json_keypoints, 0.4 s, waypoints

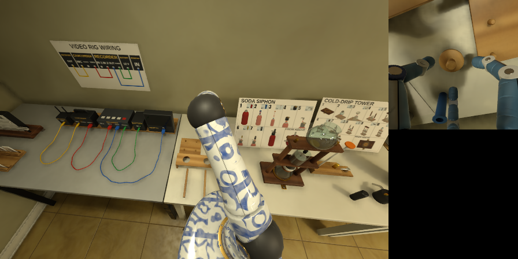R 537 109 887, 0 0 -100, 73 68 0, 68, tips 0 -42 146, 36 21 146, -36 21 147. Base. Camera 17 158 1601, 63 6 -77, 10 -100 0
{"arm": {"points": [536.4, 109.1, 1007.0, 504.6, 78.8, 887.1, 568.9, 138.4, 887.0], "thumb": [0.0, -41.9, 146.4], "index": [36.3, 21.3, 146.4], "middle": [-36.1, 20.8, 146.7]}, "base": [0.0, 0.0, 0.000]}

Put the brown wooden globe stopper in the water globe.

{"arm": {"points": [536.1, 107.4, 1001.7, 505.7, 78.1, 881.4, 568.6, 136.4, 881.9], "thumb": [0.0, -39.5, 146.4], "index": [34.4, 19.9, 146.4], "middle": [-33.6, 19.3, 146.7]}, "base": [0.0, 0.1, 0.000]}
